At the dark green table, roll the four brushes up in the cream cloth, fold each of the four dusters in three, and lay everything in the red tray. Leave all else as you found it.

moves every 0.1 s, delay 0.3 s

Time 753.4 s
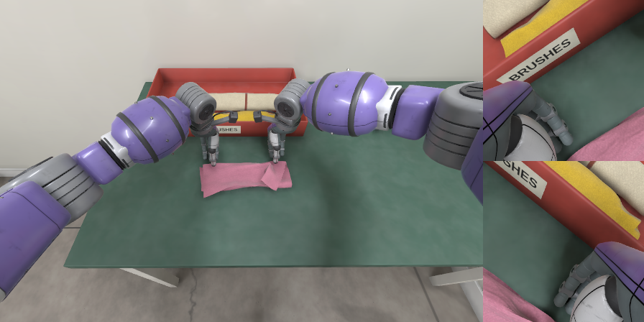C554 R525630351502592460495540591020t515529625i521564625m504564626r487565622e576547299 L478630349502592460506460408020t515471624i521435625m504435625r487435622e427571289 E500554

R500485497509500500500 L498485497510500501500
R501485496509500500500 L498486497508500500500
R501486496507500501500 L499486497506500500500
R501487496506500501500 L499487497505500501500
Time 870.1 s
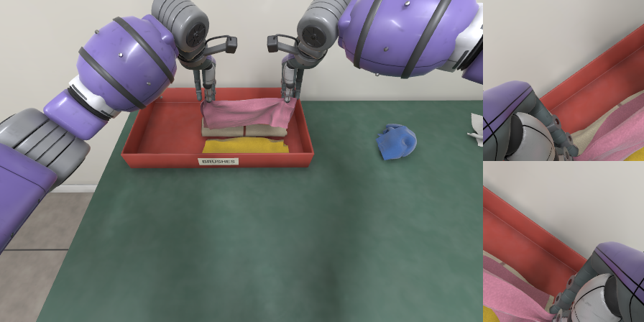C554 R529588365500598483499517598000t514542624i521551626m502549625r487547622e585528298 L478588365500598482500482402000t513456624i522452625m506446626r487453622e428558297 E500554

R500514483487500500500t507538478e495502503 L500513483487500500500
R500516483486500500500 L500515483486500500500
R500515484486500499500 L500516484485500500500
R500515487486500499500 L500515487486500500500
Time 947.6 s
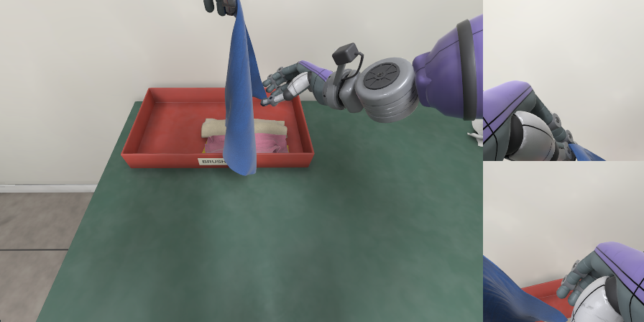C554 R514570348418556514517500599043t515518625i521576626m504576625r487576622e599503282 L495526337508585553501553415000t516454625i523447626m505458623r487453622e417485286 E500554

hold
hold
hold
hold
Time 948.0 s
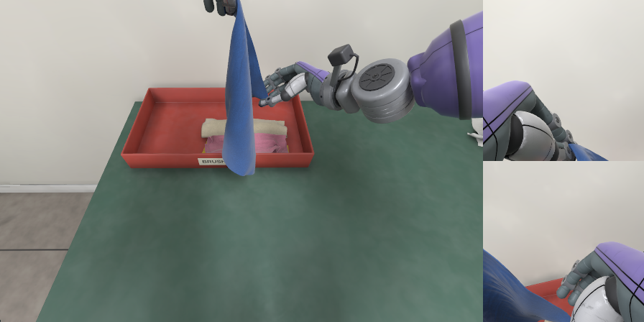C554 R513571348419556514517500598043t515518625i521576626m504576625r487576622e598503283 L495526337508585553501553415000t516454625i523447626m505458623r487453622e417485286 E500554

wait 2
R498500500t500506500i500495500m500495500r500494500
R497500500
Rt500505500i500494500m500495500r500494500
Rt500505500i500494500m500495500r500494500
Rt500504500i500494500m500495500r500494500
R500499500t500505500i500494500m500495500r500494500
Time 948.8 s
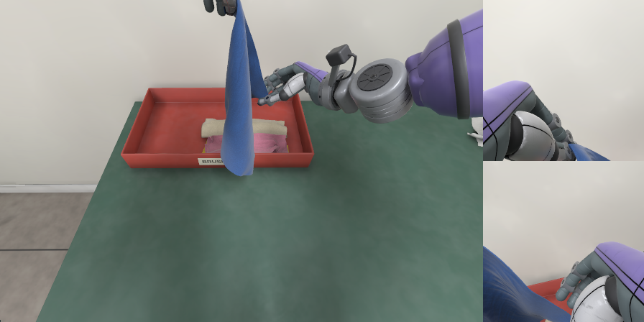C554 R512571348419556514517500599033t515523625i521571626m504571625r487571622e597502284 L495526337508585553501553415000t516454625i523447626m505458624r487453622e417485286 E500554

Rt500505500i500494500m500495500r500494500
Rt500505500i500494500m500495500r500494500
Rt500505500i500494500m500495500r500494500
Rt500505500i500494500m500495500r500494499
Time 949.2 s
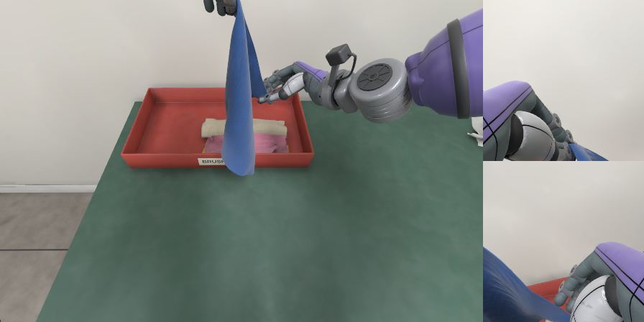C554 R512571348419556514517500599021t515528625i521564626m504565625r487563622e597502284 L495526337508585553501553415000t516454625i523447626m505458623r487453622e417485286 E500554

Rt500505500i500494500m500495500r500494499
Rt500505500i500494500m500495500r500494500
Rt500505500i500495500m500495500
Rt500505500m500495500
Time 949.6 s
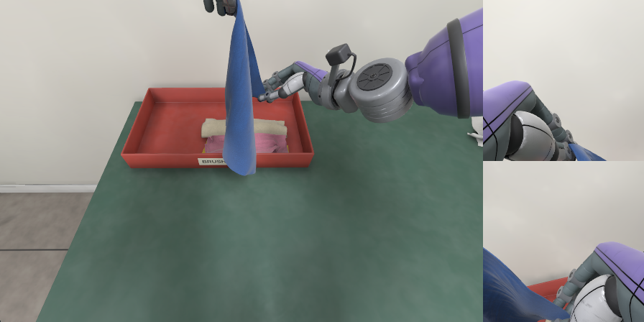C554 R512571348419556514517500599006t515535625i521555626m504558625r487555621e597502284 L495526337508585553501553415000t516454625i523447626m505458623r487453622e417485286 E500554

Rt500506500i500494498m500495500r500496500
Rt500508499m500495500
Ri499497499m500495500
Rt502518494i498490496m500496498
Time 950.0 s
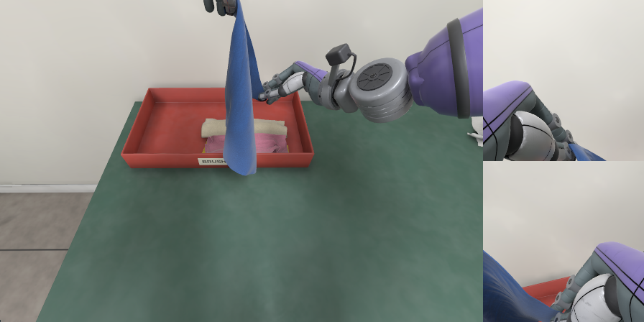C554 R512571348419556514517500599000t515539626i522551626m504552625r487550622e597502284 L495526337508585553501553415000t516454625i523447626m505458623r487453622e417485286 E500554

Rt504532486i497482492m501492495
Rt506543476i497475487m501489493
hold
hold
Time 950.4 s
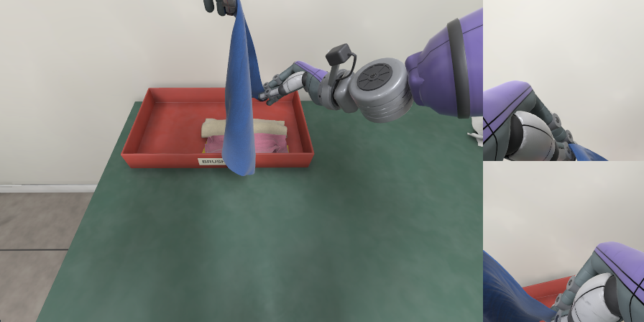C554 R512571348419556514517500599000t515541625i521549625m504548625r487547622e597502284 L495526337508585553501553415000t516454625i523447626m505458623r487453622e417485286 E500554

hold
hold
hold
hold
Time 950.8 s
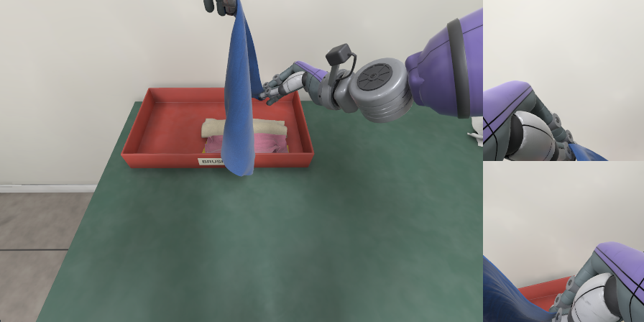C554 R512571348419556514517500599000t515542625i522549625m508549625r487547622e597502284 L495526337508585553501553415000t516454625i523447626m505458623r487453622e417485286 E500554

hold
hold
hold
hold
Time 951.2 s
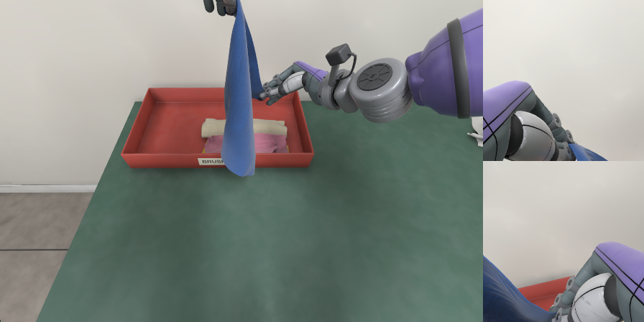C554 R512571348419556514517500599000t515542625i522549625m508549625r487547622e597502284 L495526337508585553501553415000t516454625i523447626m505458623r487453622e417485286 E500554

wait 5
R505497500499497501500 L498501501499500500500
R511494501499494502500 L495502502498500501500
R517490501498491502500 L493503504496500501500
R519486501498489501500 L492503504495500501500
R518484501498489498500 L491504504496500501500
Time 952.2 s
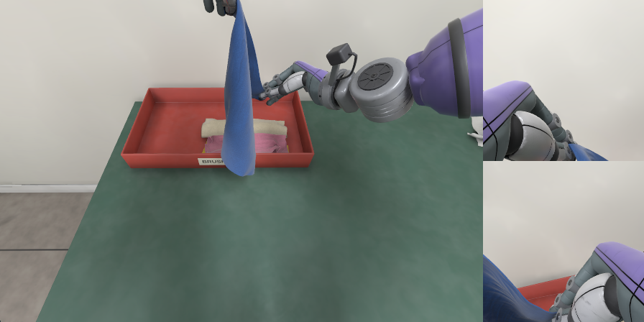C554 R513570348418556511514501599000t515542625i522549625m508549625r487547622e600504282 L494527338508585552501552415000t516454625i523447626m505458623r487453622e416485285 E500554

R516484501499489494500 L491505504496499501500
R513483501500491491500e503491492 L491505504496499501500
R512483500500492489500 L492504504496500501500
R510484499501494488500 L493504503496500501500
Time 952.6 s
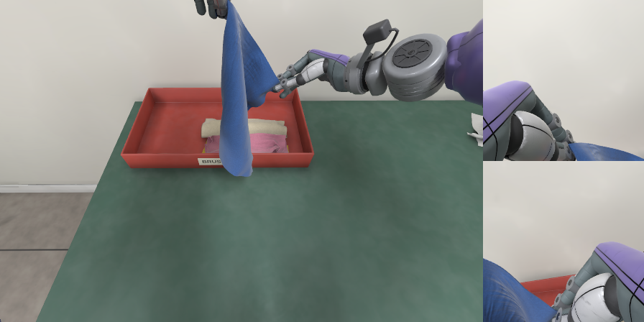C554 R520565348417556499502503600000t514542625i522549625m508549625r487547622e606506276 L491528339506588548500548412000t516454625i523447626m505457624r487453622e414487285 E500554

R508484498501494488500e495483496 L493505503496500501500
R506484498502496487500e494481495 L493504503497500501500
R505486498502497487500e492480496 L493505502497500501500
R503486498502498487500e491478495 L494504502
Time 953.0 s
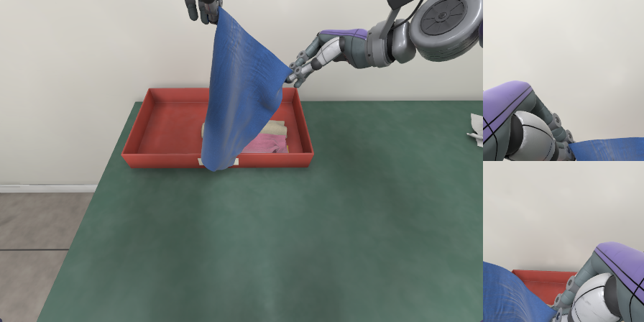C554 R525559348426567491491504599000t514543625i522549625m508550625r487547622e606501273 L488530340505590542500542409000t516454624i523447627m505457624r487453622e411488284 E500554

R502487498503499487500e490479496 L494504502497499501500
R501488497503500487500e490481496 L494504502
R501489497503500487500e489481496 L495504502497500500500
R500490498504500487500e488481496 L495505502497500500500
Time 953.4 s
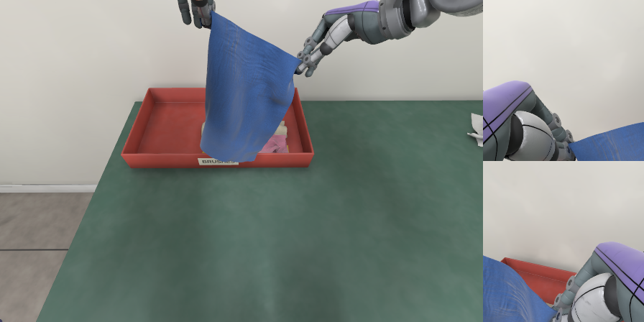C554 R528552347442581490487503599000t514543625i522549625m508550625r487547622e603490270 L485532341504592539500539408000t516454624i523447627m505457624r487453622e409489283 E500554

R499489498505501487500e487481496 L495503502498500501500
R499491497505502487500e488483496 L495504502498500501500
R499492497505503487500e489485496 L495504502498500501500
R499492497506502488500e490487497 L495504502498500501500
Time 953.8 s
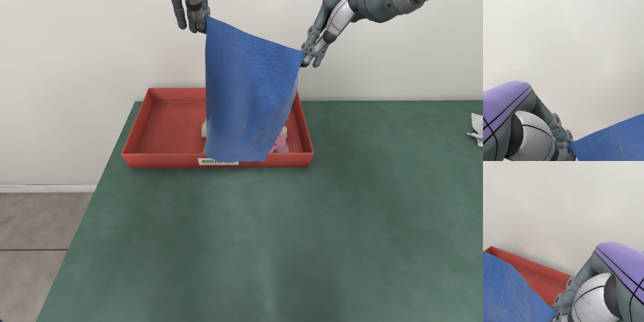C554 R529548346458591495487500599000t514543625i522549625m508550625r487547622e598483268 L483534342503594535500535406000t516453624i523447627m505457624r487453622e408490283 E500554

R498492498506502488500e491490498 L495505502498500501500
R498492498506504489500e493493499 L495505502497500500500
R498494497507505490500e495496500 L494506502497500500500
R498493497508505491500e497496500 L494504502498500500500
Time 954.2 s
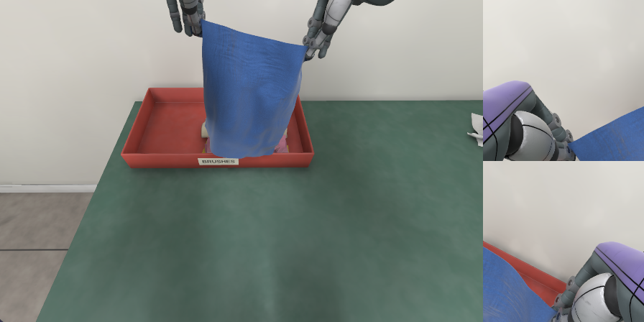C554 R530545345473596502490495599000t514543625i522549625m508550626r487547622e595478267 L481536343501595532500532405000t516453624i523447627m505457624r487453622e407491283 E500554

R499495496508505492500e497499503 L495505501498499501500
R499495497508505492500e498501504 L495505501498499501500
R499495498508504493500e498503505 L496505502498500501500
R499497498506503495500e499503505 L496504502
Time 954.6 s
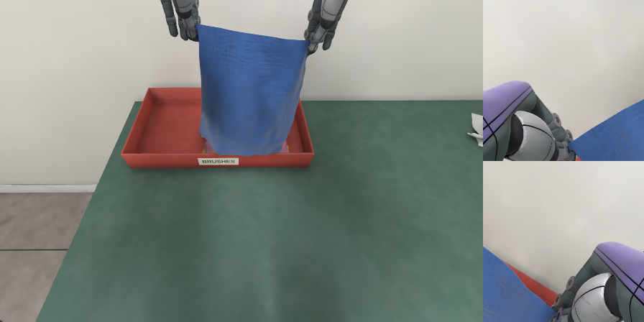C554 R529542345487598513495486599000t514543625i522549625m508550626r487547622e592476267 L479538343501596529500529404000t516453624i523447627m505457624r487453622e405492282 E500554

R499498498504503496500e499503505 L497502501499500500500
L499501500499500500500
hold
hold
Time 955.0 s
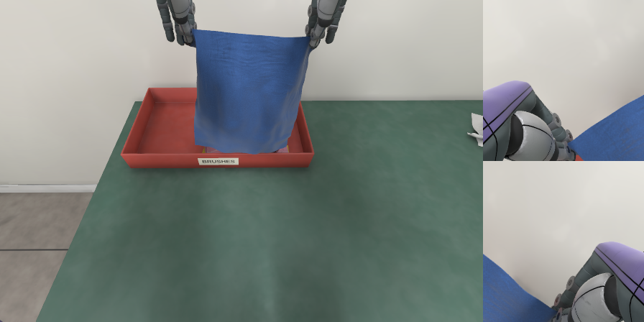C554 R529540344498597525499475597000t514543625i522549625m508550626r487547622e592477269 L477540344500596527500527404000t516453624i523447627m505457624r487453622e405493282 E500554

R500500500
hold
hold
hold
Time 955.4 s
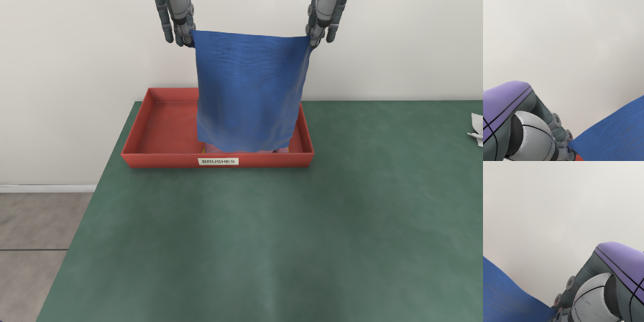C554 R529540344500597526500474597000t514543625i522549625m508550626r487547622e591477270 L476540344500597526500526403000t516453624i523447627m505457624r487453622e404493282 E500554

hold
hold
hold
hold
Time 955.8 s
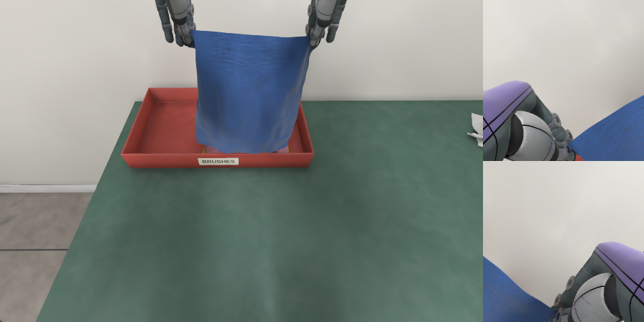C554 R529540344500597526500474597000t514543625i522549625m508550626r487547622e591477270 L476540344500597526500526403000t516453624i523447627m505457624r487453622e404493282 E500554

hold
hold
hold
hold
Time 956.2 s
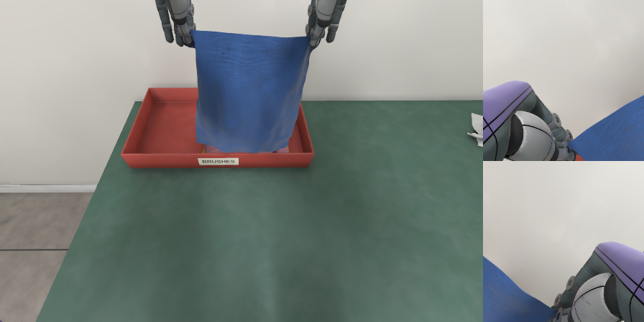C554 R529540344500597526500474597000t514543625i522549625m508550626r487547622e591477270 L476540344500597526500526403000t516453624i523447627m505457624r487453622e404493282 E500554

R500500500499500500500 L500500499498500501500
R500500499497500500500e504505502 L500500499497499503500
R501501499495500500500e505507503 L500501499496499504500e507492501
R502502499494500500500e505506503 L499502499494499505500
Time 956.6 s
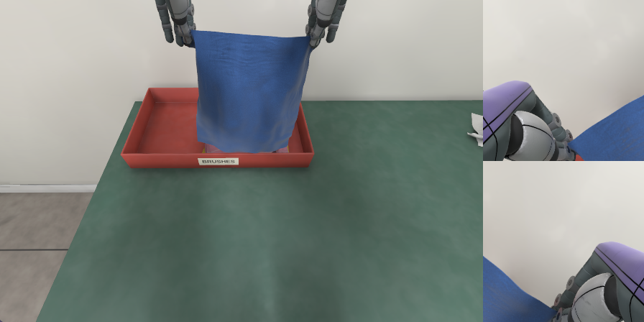C554 R529540344500597526500474597000t514543625i522549625m508550626r487547622e591477270 L476540344500597526500526403000t516453624i523447627m505457624r487453622e405493282 E500554

R501501499494500500500 L499501498494499505500
R500501499494499500500e503506504 L500501498494498505500
R501501499494500500500 L500502498494499505500
R502501499494500500500e503508505 L500501499493499505500
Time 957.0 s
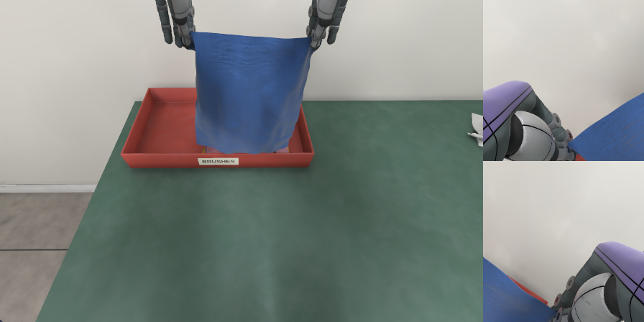C554 R530540343500598520500480598000t514543625i522549625m508550626r487547622e593479271 L476540343495598520500520402000t516453624i523446627m505457624r487453622e407491283 E500554

R501501499493500500500 L500501499493499505500
R501502499493500500500e502508506 L500501499493500505500
R500501499494500500500 L500502499494500505500
R500501499495500500500e503508505 L500502499495500504500
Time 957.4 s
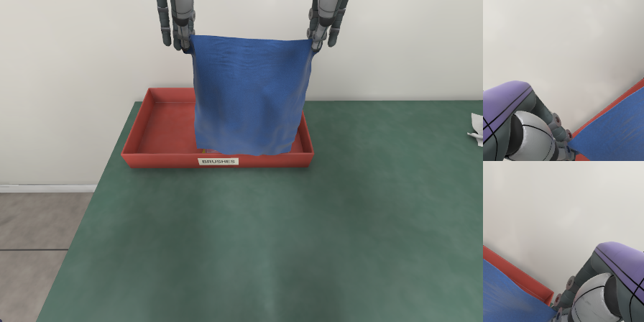C554 R530541342500599510499490599000t514543625i522549625m508550626r487547622e594482273 L475541342487599510501510401000t516453624i523446627m505457623r487453622e412488285 E500554

R500501499496500500500e502507505 L500501499496500503500
R501501500497500500500e502507504 L500501499497500502500
L500500500
hold
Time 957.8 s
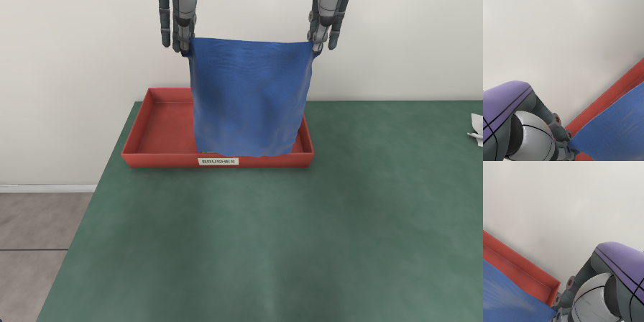C554 R530541342500600503500497600000t514543625i522549625m508550626r487547622e594484275 L475542341481598503500503400000t516453624i523446627m505457623r487453622e415488286 E500554

hold
hold
hold
hold
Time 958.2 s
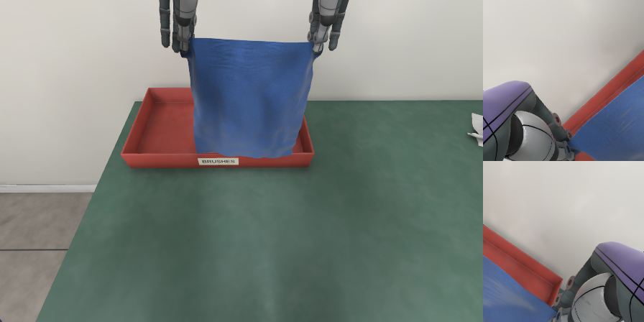C554 R530542341500600500499500600000t514543625i522549625m508550626r487547622e595486276 L475541341479598500500500400000t516453624i523446627m505457623r487453622e416487286 E500554

hold
hold
hold
hold
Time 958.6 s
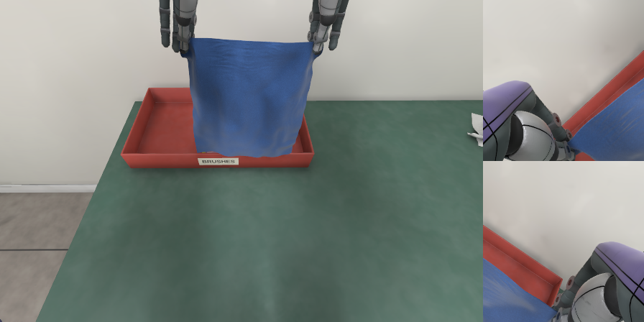C554 R530542341500600500499500600000t514543625i522549625m508550626r487547622e595486276 L475542341479598500500500400000t516453624i523446627m505457623r487453622e415487286 E500554

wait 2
R500497501 L499498502
R500494504e501504503 L499496504
R500491507e500507506 L499495507499500499500
R501491510e498505506 L499496510499500498500
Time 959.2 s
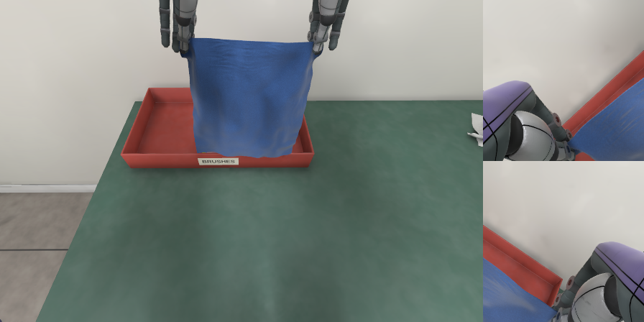C554 R530541342500600500499500600000t514543625i522549625m508550626r487547622e595486276 L475541341479598500500500400000t516453624i523446627m505457623r487453622e415487286 E500554

R501494512 L499498513500500498500
R500497514 L499499514500500498500
R500503514 L500503514
R500507513500500499500 L500507513
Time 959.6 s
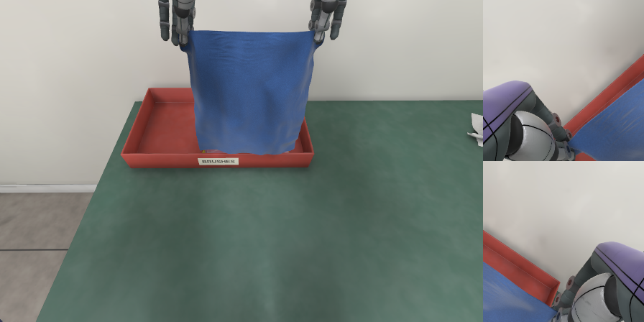C554 R531538345500600500500500600000t514543625i522549625m508550626r487547622e594488278 L475540345481598500500500400000t516453624i523446627m505457623r487453622e416488287 E500554

R500511508 L500511508
R500513503 L500513503
R500514499 L500514499
R500515497 L500515497
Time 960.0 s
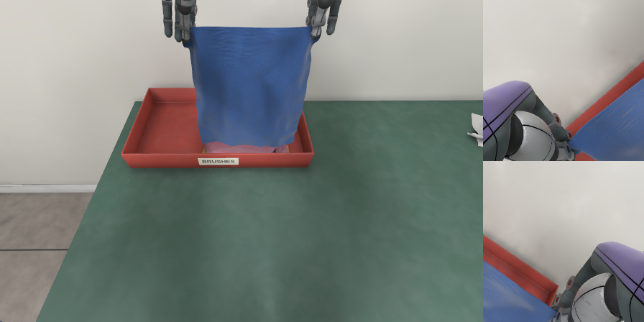C554 R531540350500600500500500600000t514543625i522549625m508550626r487547622e592489281 L475542350482598499500499400000t516453624i523446627m505457623r487453622e417490289 E500554

R500515497499500500500 L500515497e499503501
R500515498498500500500 L500515498498500500500e500503502
R501515499497500500500 L500515499497500500500e501504503
R500515501496500500500 L500515501496500500500
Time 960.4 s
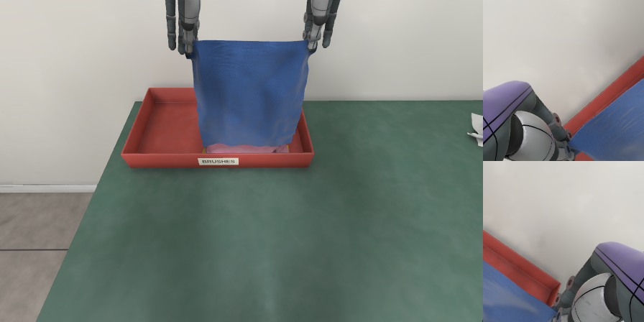C554 R531546350501600500499500600000t514543625i522549625m508550626r487547622e593491281 L475548350482598499500500400000t516453624i523446627m505457623r487453622e416492290 E500554

R500515505496500500500 L500515505496500500500
R500511510497500500500 L500511509497500500500
R500510511498500500500 L500511511497500500500
R500511511498500500500 L500510511
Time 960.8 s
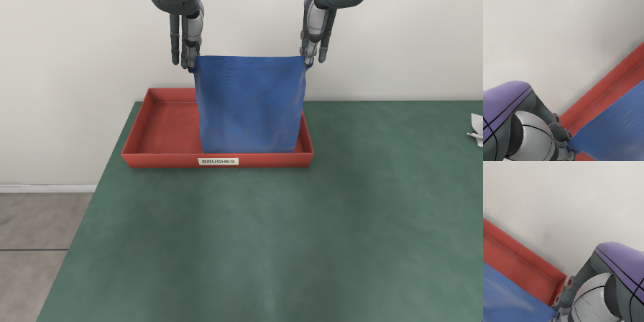C554 R531553350500600495500505600000t514543625i522549625m508550626r487547622e592494284 L475555350482598495500495400000t516453624i523446627m505457623r487453622e417495292 E500554

R500511511498500500500 L500511511498500500500
R500511511497500500500 L500511511498500500500
R500511511497500500500e492503507 L500511512497500500500
R500511512 L500511512
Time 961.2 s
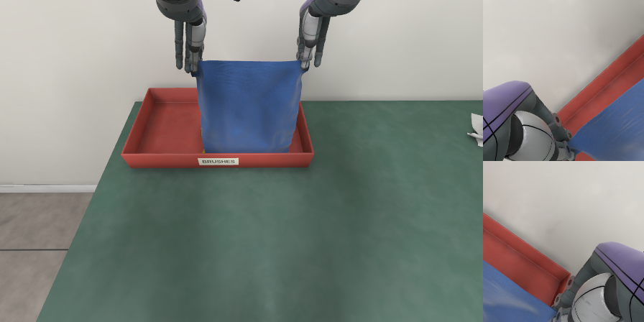C554 R531557354500600492500508600000t514543625i522549625m508550626r487547622e590496286 L475559354482598492501492400000t516453624i523446627m505457623r487453622e419497294 E500554

R500510512498500500500 L500511511498500500500
R500510511498500500500 L500511511498500500500
R500511511498500500500 L500510512497500500500
R500511511498500500500 L500511511497500500500
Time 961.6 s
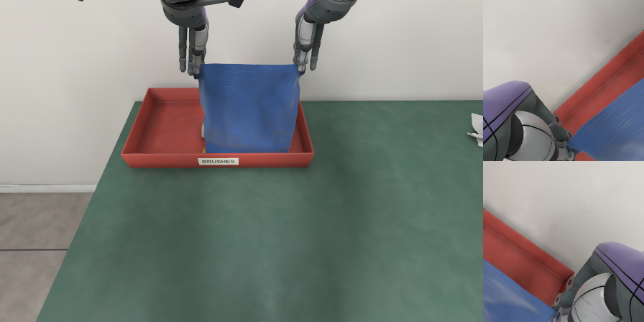C554 R531562359500599488499512599000t514543625i522549625m508550626r487547622e586499290 L475564359483598488501488401000t516453624i523446627m505457623r487453622e422501297 E500554

R500511511497500500500 L500511511
R500511511 L500512511498501500500
R500511511498500500500 L500511511498500500500e509506505
R500511512498501500500 L500511511497500500500e509506504
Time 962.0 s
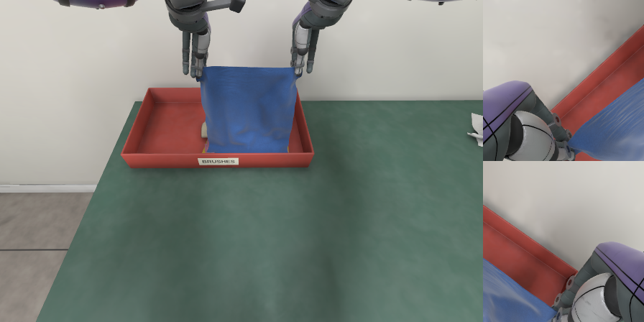C554 R531566364500599484499516599000t514543625i522549625m508550626r487547622e583502294 L475568364482597484501484401000t516453624i523446627m505457624r487453622e425505300 E500554

R500512511497500500500 L500511511498500500500e510507505
R499511511498500500500 L500511511498500500500
R500512511498500500500 L500512510498500500500
R500511511498500500500 L500511511497500500500
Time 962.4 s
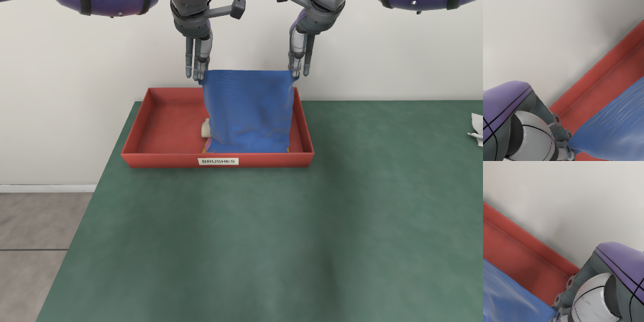C554 R531571369500598481500519598000t514543625i522549625m508550626r487547622e579506297 L475573368483597481501481402000t516453624i523446627m505457624r487453622e429508302 E500554

R500510510498500500500 L500511510
R500510508498500500500 L500510508498500500500
R500508506 L499507506
R500504504499500499500 L500504505
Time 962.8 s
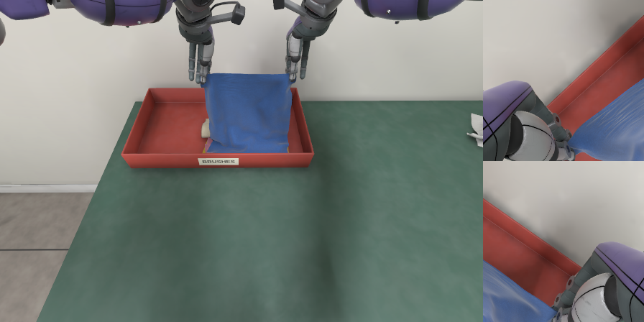C554 R531575372500598478500522598000t514543625i522549625m508550626r487547622e576509299 L475577372483596477501477403000t516453624i523446627m505457624r487453622e432512304 E500554

R500502502
hold
hold
L500500500499500500500
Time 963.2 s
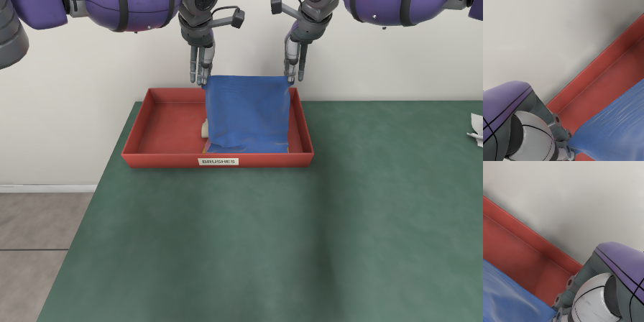C554 R531578375501597476500524597000t514543625i522549625m508550626r487547622e573512301 L475580375483596476501476403000t516453624i523446627m505457624r487453622e436515305 E500554

hold
hold
hold
hold
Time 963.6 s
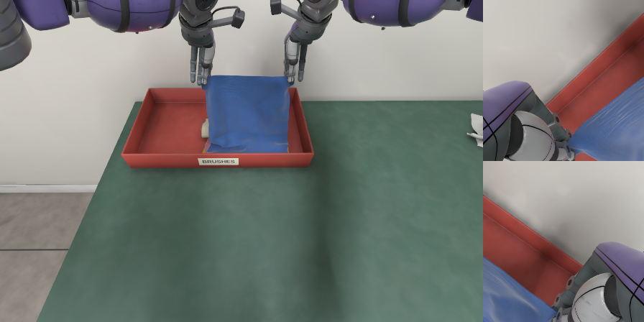C554 R531578375501597476500524597000t514543625i522549625m508550626r487547622e573512301 L475580375483595475501475403000t516453624i523446627m505457624r487453622e436515305 E500554

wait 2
R500499501 L499498501501500500500
L499496502
R500499501 L499494504501500499500
R500499502501500500500 L500493505502500499500
R500498502 L499492505502500499500
R499498502501500501500 L499492505502500499500
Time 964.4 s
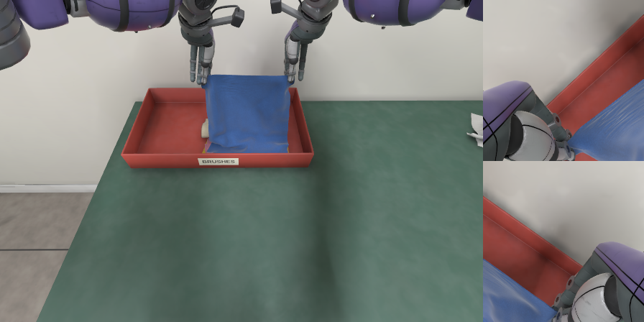C554 R531578375501597476500524597000t514543625i522549625m508550626r487547622e573512301 L474579375483596476501476403000t516453624i523446627m505457624r487453622e436515305 E500554

R500498502 L499492506502500499500
R500499502501500500500 L499493506503500499500
R500499502 L500493505
L499494504502500499500
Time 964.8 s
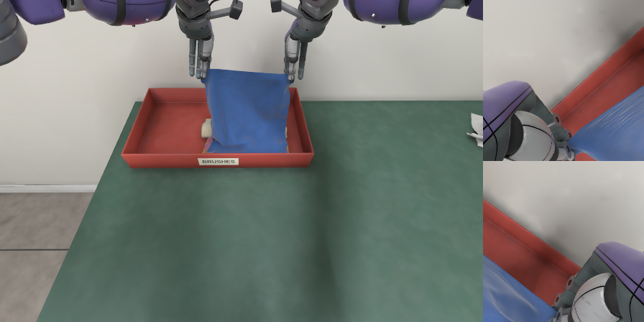C554 R531577376500597477500523597000t514543625i522549625m508550626r487547622e573512301 L474576377484596479500479402000t516453624i523446627m505457624r487453622e435514305 E500554

R500499501 L499495503
R500499501501500500500 L499497502501500499500
L500498501
hold
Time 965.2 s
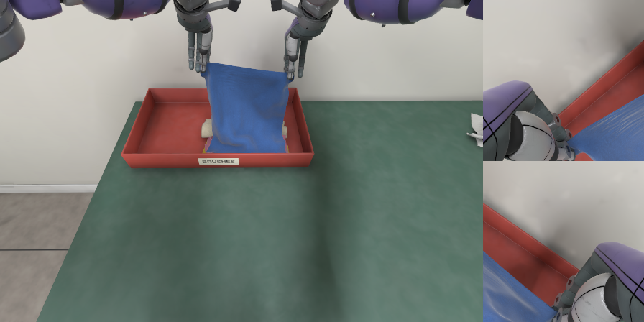C554 R531577377500598478500522598000t514543625i522549625m508550626r487547622e573512301 L474573380486597482500482402000t516453624i523446627m505457624r487453622e435513304 E500554

hold
hold
hold
R500496498501500500500 L500497496501500501500
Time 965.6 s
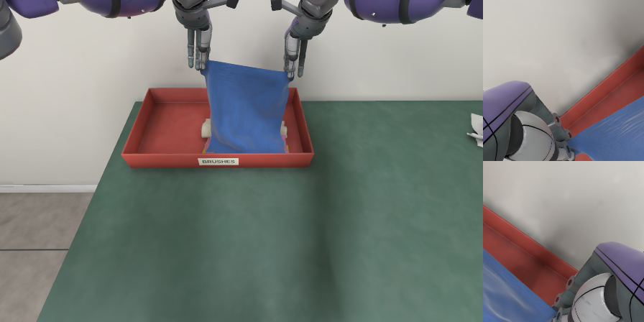C554 R531576377500598479500521598000t514543625i522549625m508550626r487547622e573512301 L474573380486598483500483402000t516453624i523446627m505457624r487453622e435513304 E500554

R500491495502500500500 L501493492502500501500
R501484493504500500500e510486493 L501488489503500502500
R501481492505500500500e511484491 L501486487503500503500e493482494
R501479493505500500500e511484491 L501483487504500503500e493481493
R501479493505500500500 L501482489504500502500
